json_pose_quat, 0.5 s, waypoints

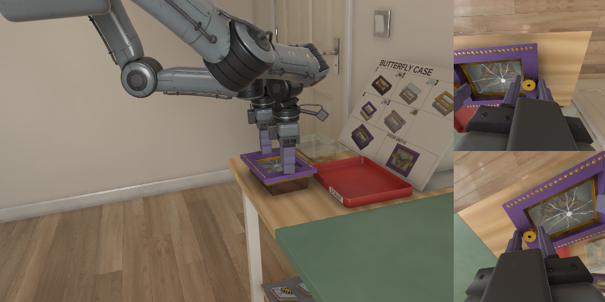R 454 -8 71, -1 0 -100, 24 97 0, 36. L 452 148 71, 0 0 -100, 25 97 0, 36. Base. Camera 90 -893 474, 21 91 -35, 96 -26 -9
{"right": {"position": [0.454, -0.008, 0.071], "rotation": [0.004, -0.123, -0.992, 0.000], "gripper": 0.036}, "left": {"position": [0.452, 0.148, 0.071], "rotation": [0.002, -0.124, -0.992, 0.001], "gripper": 0.036}, "base": [0.000, 0.000, 0.000]}

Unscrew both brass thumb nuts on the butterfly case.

{"right": {"rotation": [0.003, -0.462, -0.887, 0.002]}, "left": {"position": [0.452, 0.148, 0.070], "rotation": [0.002, -0.462, -0.887, 0.000]}}
